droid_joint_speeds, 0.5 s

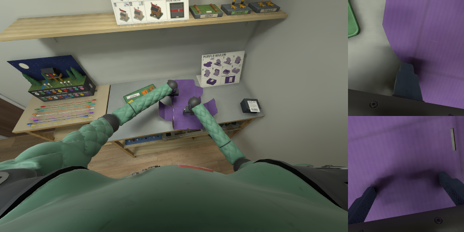R joints 9 19 -28 99 15 -89 30, 666 -166 16, 18 0 -98, -1 -100 0, 109. L joints 41 16 -62 77 28 -76 52, 835 -10 54, 31 0 -95, -1 -100 0, 0. Torso joints 945. Base. Camera 128 -3 889, 51 -2 -86, -3 -100 0

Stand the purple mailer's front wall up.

[0.00, 0.00, 0.00, 0.00, 0.00, 0.00, 0.00, 0.00, -0.14, 0.14, -0.07, 0.39, -0.55, 0.11, 0.31, 1.00, 0.000, 0.000, 0.000, 0.000]
